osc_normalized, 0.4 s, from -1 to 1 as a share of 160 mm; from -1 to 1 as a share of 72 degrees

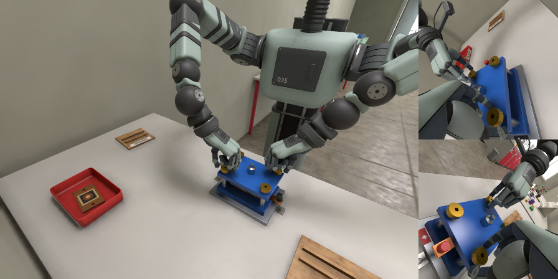R 474 -58 882, 1 0 -100, -19 98 0, 21, tips 13 16 104, 13 62 105, 5 36 62, -8 33 55. L 398 63 879, -1 0 -100, -51 86 1, 20, tips 13 -16 105, 13 -62 106, 6 -36 62, -8 -34 55. Base. Camera 853 128 1239, -71 -45 -54, -55 84 2

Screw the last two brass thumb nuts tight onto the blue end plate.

[0.002, 0.004, 0.002, -0.005, 0.002, 0.466, 0.50, 0.000, 0.000, 0.000, 0.000, 0.000, 0.000, 0.000, 0.000, 0.000, 0.000, 0.000, 0.000, 0.002, 0.003, 0.003, 0.001, -0.003, 0.027, 0.49, 0.000, 0.000, 0.000, 0.000, 0.000, 0.000, 0.000, 0.000, 0.000, 0.000, 0.000, 0.000, 0.000, 0.000, 0.000]
